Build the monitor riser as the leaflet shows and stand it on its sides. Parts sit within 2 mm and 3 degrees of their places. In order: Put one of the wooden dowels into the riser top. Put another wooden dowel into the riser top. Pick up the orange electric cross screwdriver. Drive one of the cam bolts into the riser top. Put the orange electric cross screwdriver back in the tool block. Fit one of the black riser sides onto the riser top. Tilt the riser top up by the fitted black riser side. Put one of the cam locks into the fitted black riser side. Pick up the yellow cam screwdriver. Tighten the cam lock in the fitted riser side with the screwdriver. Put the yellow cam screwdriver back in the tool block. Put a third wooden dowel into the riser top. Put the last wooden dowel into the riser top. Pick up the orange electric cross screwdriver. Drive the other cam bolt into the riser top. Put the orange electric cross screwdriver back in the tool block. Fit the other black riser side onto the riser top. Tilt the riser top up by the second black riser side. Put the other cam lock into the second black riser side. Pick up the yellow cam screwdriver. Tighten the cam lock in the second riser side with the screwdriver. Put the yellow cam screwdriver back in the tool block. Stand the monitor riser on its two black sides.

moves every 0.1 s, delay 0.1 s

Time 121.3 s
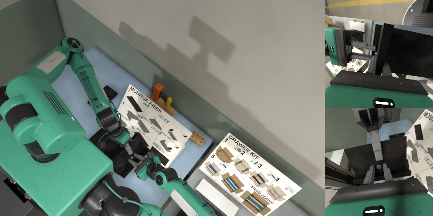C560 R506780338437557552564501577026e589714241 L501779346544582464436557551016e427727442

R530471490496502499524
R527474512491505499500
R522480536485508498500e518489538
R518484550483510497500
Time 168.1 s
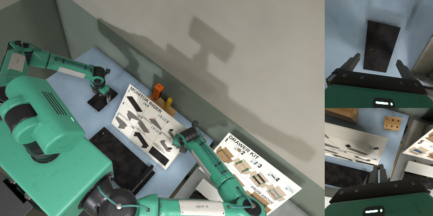C560 R559795360504599514596500474006e596705275 L452833451500600500581500442110e370736439

R448516517
R448517517
R448516517
R447516517e486521549
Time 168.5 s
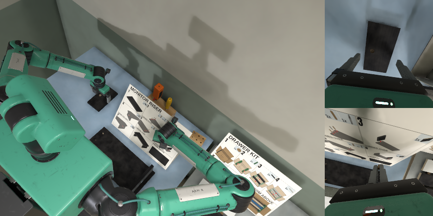C560 R537802367504599514596500474006e592713295 L452833451500600500581500442110e370736439

R449516517
R449517517
R449516517
R449516517e472523544
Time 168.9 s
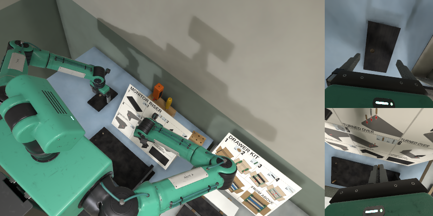C560 R515809375504599514596500474006e583724314 L452834451500600500581500442110e370736439

R449516517e469522543
R449516517e466523540
R449516517e465523536
R449516517e462522534
